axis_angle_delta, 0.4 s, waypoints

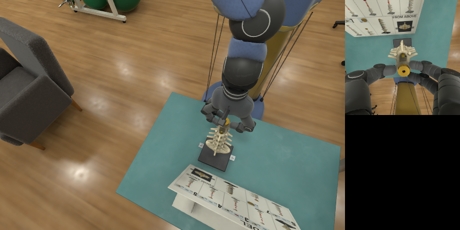R 638 147 303, -1 0 -100, 4 -100 0, 26, tips 0 -25 159, 15 23 160, -15 23 160. Base. Camera 927 216 871, -34 -36 -87, -57 81 -11

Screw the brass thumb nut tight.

position: -0.1 0.0 0.1; rotation: 0.01 0.00 1.00 47.2; gripper: 2.5; thumb: 0.0 0.0 0.0; index: 0.0 0.0 0.0; middle: 0.0 0.0 0.0
base: 0.0 0.0 0.0
